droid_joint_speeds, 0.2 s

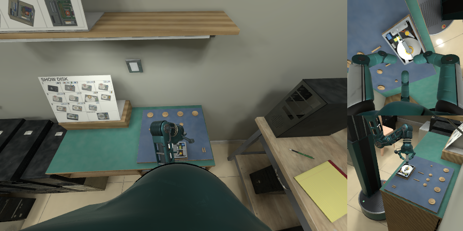R joints -19 5 126 -40 -110 -131, 394 39 1001, 1 0 -100, -63 78 0, 40, tips 0 -28 137, 25 14 137, -24 14 136. Torso joints 788. Base. Head 7 54. Camera 103 9 1673, 58 7 -81, 12 -99 0

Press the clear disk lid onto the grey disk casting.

[0.00, 0.09, 0.12, -0.05, -0.16, -0.14, 0.73, 0.000, 0.000, 0.000, 0.000, 0.000, 0.000, 0.000, 0.000, 0.000, 0.000, 0.000, 0.000, 0.00, 0.00, 0.00]
